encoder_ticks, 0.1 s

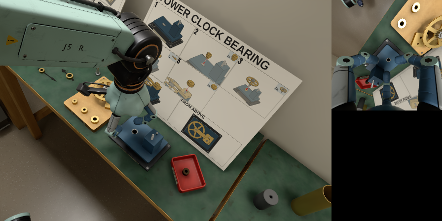R joints -12 20 87 -3 62 -23, 500 100 83, 0 -1 -100, 81 58 0, 39, tips 0 -28 133, 24 14 132, -24 14 132. Torso joints 167. Base. Camera 361 -188 612, 39 44 -81, 88 -43 19
1916,2277,3040,2016,2752,1786,39,0,-28,133,24,14,132,-24,14,132,167,0,0,2048

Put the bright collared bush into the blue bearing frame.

1845,2261,3123,2001,2690,1918,39,0,-28,132,24,14,132,-24,14,132,167,0,0,2048
